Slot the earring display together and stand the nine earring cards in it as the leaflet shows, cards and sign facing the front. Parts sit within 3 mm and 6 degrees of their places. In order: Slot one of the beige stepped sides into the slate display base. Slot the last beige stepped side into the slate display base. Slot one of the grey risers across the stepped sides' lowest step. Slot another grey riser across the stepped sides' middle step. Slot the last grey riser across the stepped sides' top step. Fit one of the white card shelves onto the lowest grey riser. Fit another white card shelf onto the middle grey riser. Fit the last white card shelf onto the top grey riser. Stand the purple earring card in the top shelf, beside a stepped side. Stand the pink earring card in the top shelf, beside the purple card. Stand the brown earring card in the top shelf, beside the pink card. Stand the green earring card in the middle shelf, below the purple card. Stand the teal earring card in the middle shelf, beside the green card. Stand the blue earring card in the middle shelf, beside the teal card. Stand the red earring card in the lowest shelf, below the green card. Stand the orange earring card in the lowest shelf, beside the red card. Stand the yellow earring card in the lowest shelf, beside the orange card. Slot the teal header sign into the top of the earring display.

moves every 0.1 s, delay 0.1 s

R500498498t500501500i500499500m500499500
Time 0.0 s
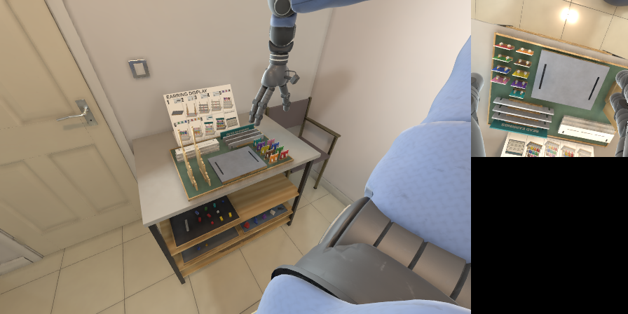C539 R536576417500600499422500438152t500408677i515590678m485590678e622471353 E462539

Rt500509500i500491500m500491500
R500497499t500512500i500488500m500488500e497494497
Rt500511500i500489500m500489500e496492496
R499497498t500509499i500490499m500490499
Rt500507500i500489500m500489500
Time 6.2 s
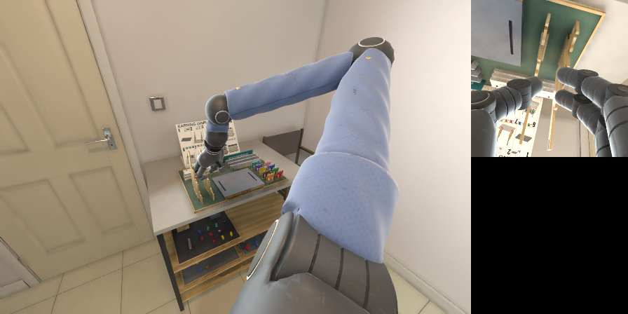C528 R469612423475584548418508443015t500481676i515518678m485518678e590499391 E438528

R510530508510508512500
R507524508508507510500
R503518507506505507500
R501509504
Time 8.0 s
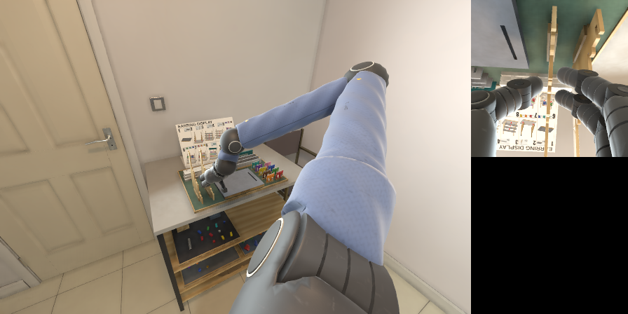C528 R470628431468571562411500454015t500481676i515518678m485518678e595514396 E438528

R491516515
R492516514
R493514512
R494510509
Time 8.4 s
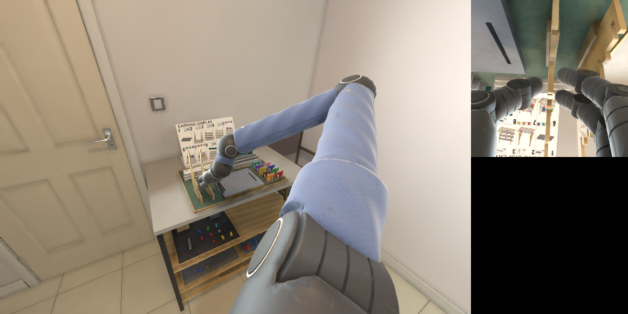C528 R466636438467571562411499454015t500481676i515518678m485518678e592523399 E438528

R497504504
hold
R500498498
Rt500504500i500496500m500496500
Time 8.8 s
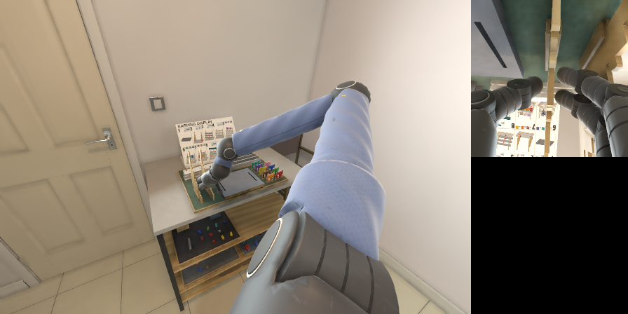C528 R464640441467571562411499454015t500481676i515518678m485518678e591526401 E438528

Rt500505500
Rt500505500i500496500m500496500
Rt500505500i500495500m500495500
Rt500505500
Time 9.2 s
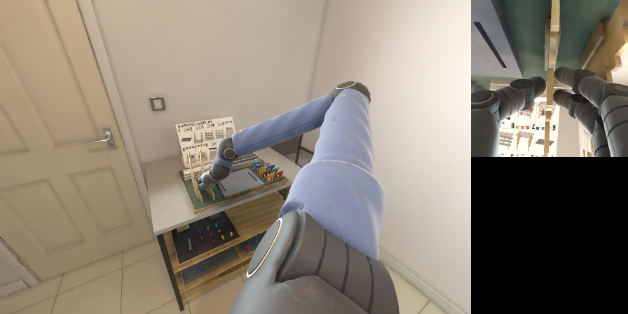C528 R464640441467571562411499454007t500485676i515515678m485515678e591526401 E438528

Rt500505500i500495500m500495500
R500498499t500505498i500497499m500497499
Rt500515493i500489495m500488495
Rt500524486i500481490m500481490
Rt500527484i500479489m500479489
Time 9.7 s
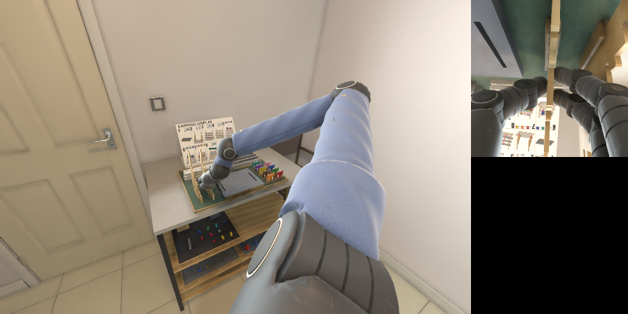C528 R464640441467571562411499454002t500488677i515512678m485512678e591526401 E438528

Rt500527485i500478490m500478490
hold
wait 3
R501497498
hold
